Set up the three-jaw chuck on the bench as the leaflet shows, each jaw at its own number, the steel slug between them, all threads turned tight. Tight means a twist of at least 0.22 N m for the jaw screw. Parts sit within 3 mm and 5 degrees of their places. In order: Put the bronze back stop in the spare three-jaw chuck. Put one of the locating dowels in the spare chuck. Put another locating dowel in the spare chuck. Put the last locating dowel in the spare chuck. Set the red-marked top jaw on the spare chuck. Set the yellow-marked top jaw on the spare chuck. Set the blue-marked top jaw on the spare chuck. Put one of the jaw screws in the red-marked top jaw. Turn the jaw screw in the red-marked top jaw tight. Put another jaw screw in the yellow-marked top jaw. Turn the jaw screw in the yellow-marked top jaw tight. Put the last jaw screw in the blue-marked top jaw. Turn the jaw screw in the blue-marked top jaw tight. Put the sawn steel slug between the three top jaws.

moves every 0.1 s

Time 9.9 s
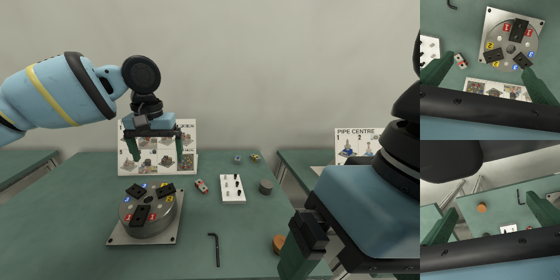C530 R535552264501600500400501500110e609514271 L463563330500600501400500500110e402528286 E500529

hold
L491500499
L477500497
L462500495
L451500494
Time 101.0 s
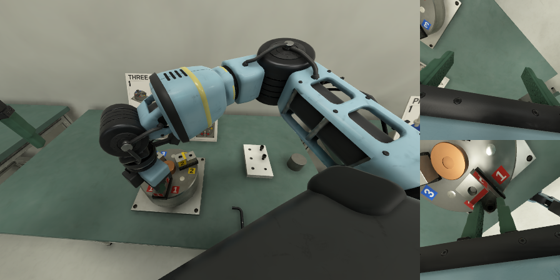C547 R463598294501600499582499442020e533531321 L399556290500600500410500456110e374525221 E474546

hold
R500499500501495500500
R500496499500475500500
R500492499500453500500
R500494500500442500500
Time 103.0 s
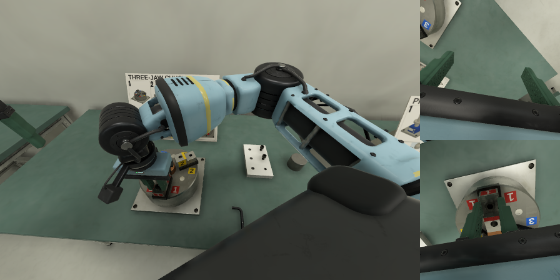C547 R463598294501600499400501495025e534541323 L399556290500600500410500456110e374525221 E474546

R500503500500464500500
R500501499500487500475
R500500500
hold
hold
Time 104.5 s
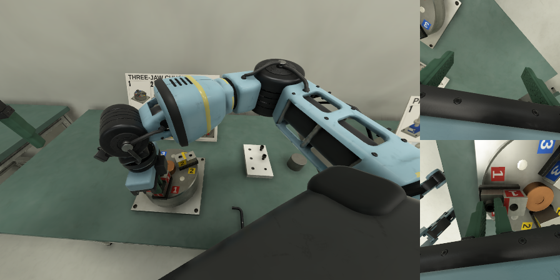C547 R463598294501600499486501599014e534539323 L399556290500600500410500456110e374525221 E474546

R500500501501560500500
R500500501500560500500
R500500500500560500500
R500500500501560500500e500492499
R500500500501560500500
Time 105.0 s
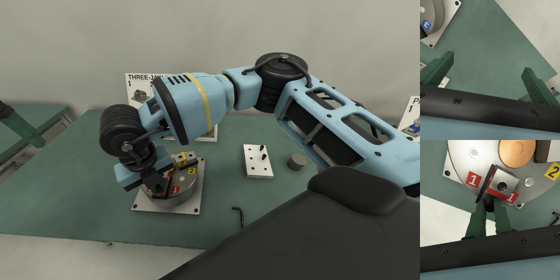C547 R463598294501600499582500557015e534536322 L399556290500600500410500456110e374525221 E474546

R500500501500560500500
R500500501500560500500
R500500501500561500500e498493498
R500500501501556500500
R500500501501535500500
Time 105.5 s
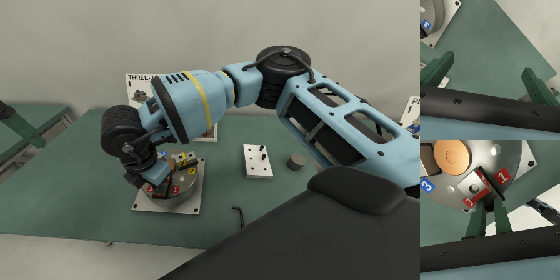C547 R463599294501600499588499453015e533534322 L399556291500600500410500456110e374525221 E474546

R500500501500513500500
hold
hold
R500500501500500500510
R500500501500500500505
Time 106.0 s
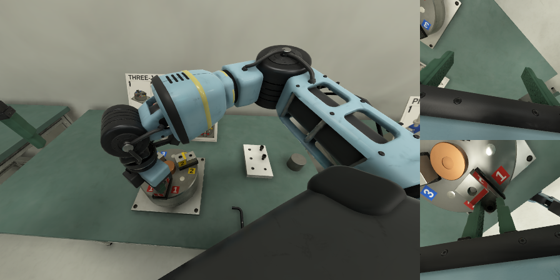C547 R463599294501600499582499442025e533533322 L399557291500600500410500456110e374525221 E474546

hold
hold
R500497500500487500500
R500493499500464500500
R500492499500448500500
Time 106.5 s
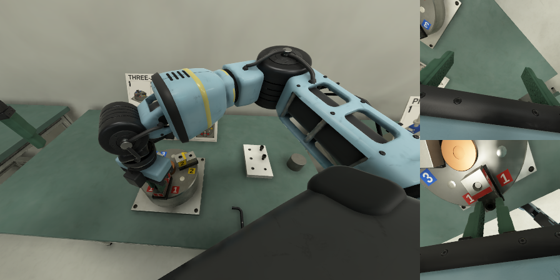C547 R463597294501600499596499474020e534533322 L399557291500600500410500456110e374525221 E474546

R500495500500442500500
R500499500500440500505e499502500
R500500500500440500500
R500500500500440500500
R500500500500440500500
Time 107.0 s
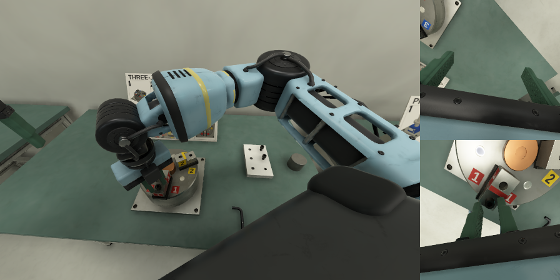C547 R463596294501600499567500574025e534535323 L399556290500600500410500456110e374525221 E474546

R500501500500440500500
R500500500500440500500
R500500500500440500500
R500500500500440500500
R500500500500440500500
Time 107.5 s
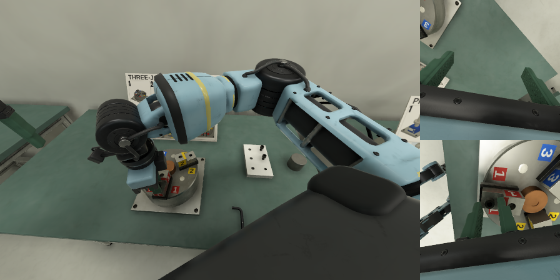C547 R463596294501600500463500593025e534539323 L399556290500600500410500456110e374525221 E474546

R500500500500440500500e500501500
R500501500500440500500
R500503500500440500500
R500506500500440499500
R500506500500440500500
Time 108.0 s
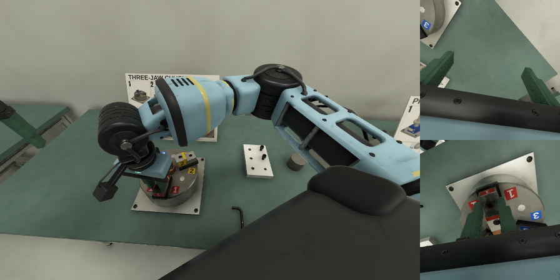C547 R463597294501600500400501508025e534541323 L399556290500600500410500456110e374525221 E474546

R500505499500451500500
R500502500500474500500
R500500500500493500475
R500500500
hold
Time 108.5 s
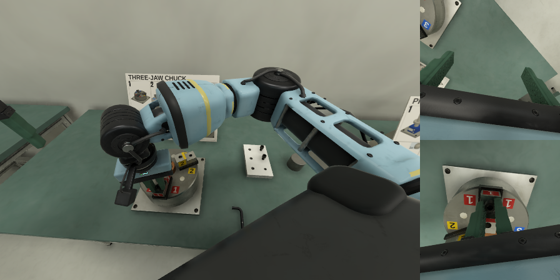C547 R463598294500600500403500474015e534543323 L399556290500600500410500456110e374525221 E474546

hold
R500500500500511500500
R500500500500534500500e498496499
R500500500500553500500
R500500500500559500500
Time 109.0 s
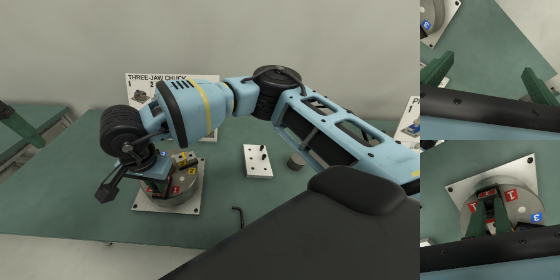C547 R463598294501600500404501529015e534542323 L399556290500600500410500456110e374525221 E474546

R500500500500560500500
R500500500500560500500e501494500
R500500500500560500500
R500500500500560500500
R500500500500560500500
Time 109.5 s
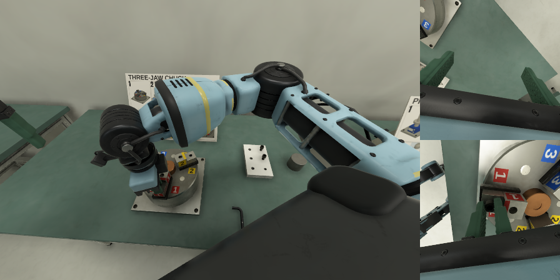C547 R463598294501600499483501599015e534540323 L399556290500600500410500456110e374525221 E474546

R500500500500561500500
R500500500500560500500e501495500
R500500500500560500500
R500500500501560500500
R500500500501560500500
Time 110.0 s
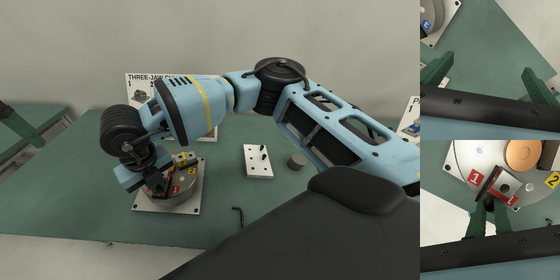C547 R463598294501600500581500558015e534538323 L399556290500600500410500456110e374525221 E474546

R500500500500560500500e499495499
R500500500500560500500
R500500500500560500500
R500500500500560500500e500493499
R500500500500549500500
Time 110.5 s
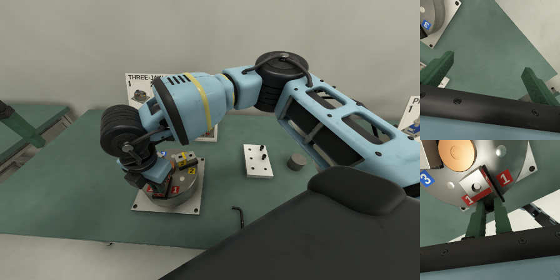C547 R463599294501600499589499454015e534536322 L399556290500600500410500456110e374525221 E474546

R500500500500526500500
hold
hold
R500500501500500500510
R500500501500500500505
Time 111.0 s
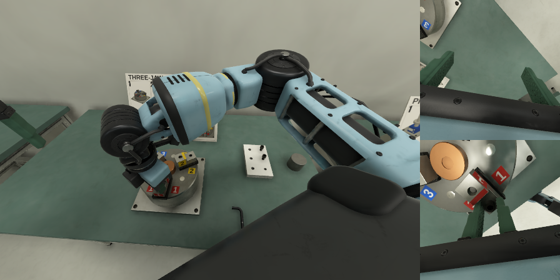C547 R463598294501600499582499442024e534535322 L399556290500600500410500456110e374525221 E474546

R500500500500497500500
R500496500500478500500
R500491500500457500500
R500492500500445500500
R500497500500441500505
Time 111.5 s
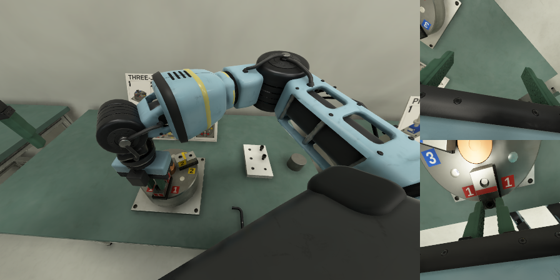C547 R463596294501600499600499503022e534536323 L399556290500600500410500456110e374525221 E474546

R500500500500439500500
R500500500500440500500
R500500500500440500500
R500500500500440500500e500501500
R500500500500440500500
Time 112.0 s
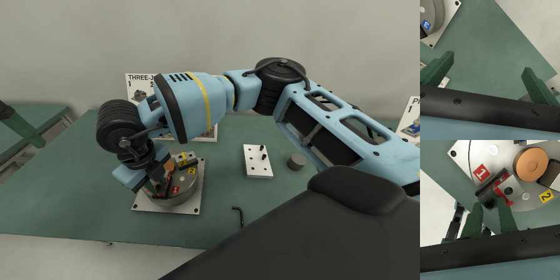C547 R463596294501600500541500591025e534539323 L399556291500600500410500456110e374525221 E474546

R500500500500440500500
R500500499500440500500
R500500500500440500500
R500500500500440500500
R500500500500440500500
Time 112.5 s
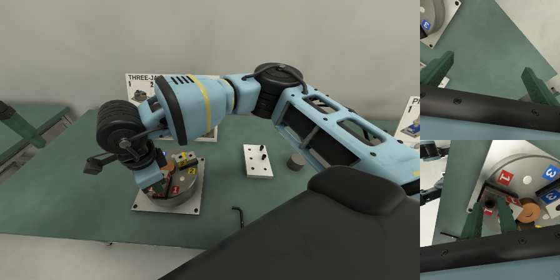C547 R463596294501600500436500577025e534541323 L399557291500600500410500456110e374525221 E474546

R500502500500440500500
R500505500500440499500
R500507500500440499500
R500506500499441500500
R500504500499460500500e502501501
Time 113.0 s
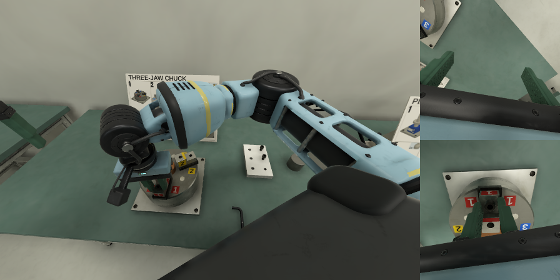C547 R463599294501600499402501480025e534544323 L399557291500600500410500456110e374525221 E474546

R500502500500483500475
hold
hold
hold
R500500500500502500500
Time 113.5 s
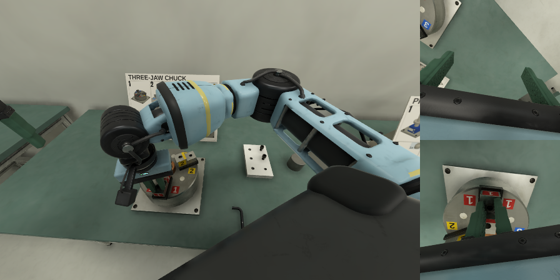C547 R463599294501600500404501474015e534544323 L399556290500600500410500456110e374525221 E474546

R500500500500521500500
R500500500500544500500
R500500500500556500500
R500500500500559500500
R500500500500560500500e501494500
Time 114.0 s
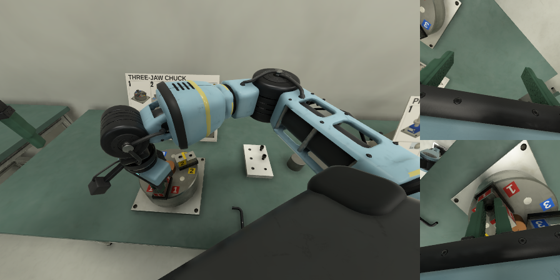C547 R463599294501600499417501556015e534544323 L399556290500600500410500456110e374525221 E474546

R500500500500560500500
R500500500501560500500
R500500500501561500500
R500500500500560500500
R500500500500560500500
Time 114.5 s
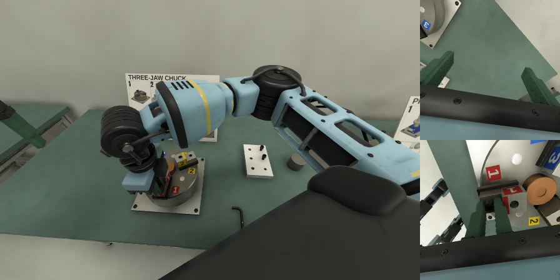C547 R463599294501600499514501599015e534542323 L399556290500600500410500456110e374525221 E474546

R500500500501560500500e501493500
R500500500501560500500
R500500500500560500500
R500500500500560500500
R500500500500560500500
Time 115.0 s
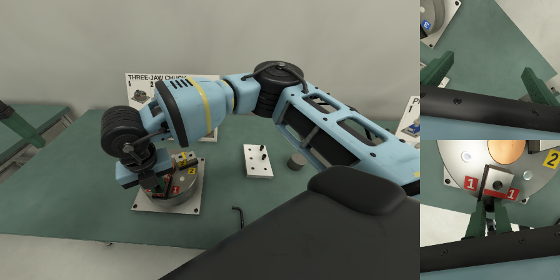C547 R463599294501600499595500531015e534540323 L399556290500600500410500456110e374525221 E474546

R500500500500560500500e499494499
R500500500500560500500
R500500500500558500500
R500500500500540500500
R500500500500517500500
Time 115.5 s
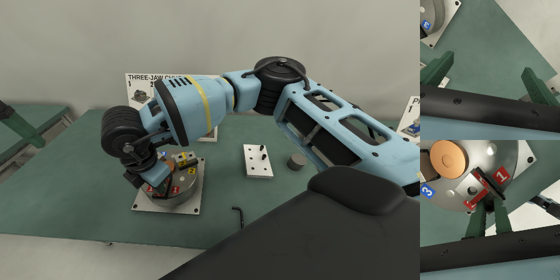C547 R463599294501600499582499443015e534538323 L399556290500600500410500456110e374525221 E474546

hold
hold
R500500500500500500510
R500499500500500500505
hold
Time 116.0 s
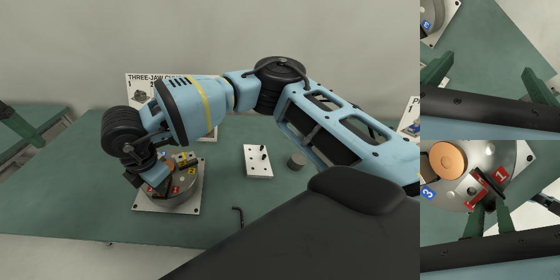C547 R463599294501600499582499443020e534538323 L399556290500600500410500456110e374525221 E474546

hold
R500500500500498500500
R500496500500481500500
R500490500500460500500
R500491500500448500500
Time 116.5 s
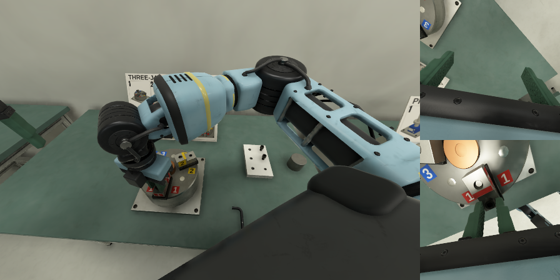C547 R463597294501600499595499469020e534538323 L399556290500600500410500456110e374525221 E474546

R500496501500444500505
R500500501500444500500
R500500500500444500500
R500500499500444500500e500500500
R500500499500444500500
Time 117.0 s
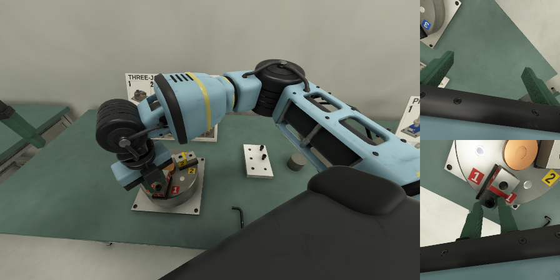C547 R463596294501600499568500573025e534539323 L399556290500600500410500456110e374525221 E474546

R500500500500445500500
R500501500500445500500
R500500500500444500500
R500500500500444500500
R500500500500444500500
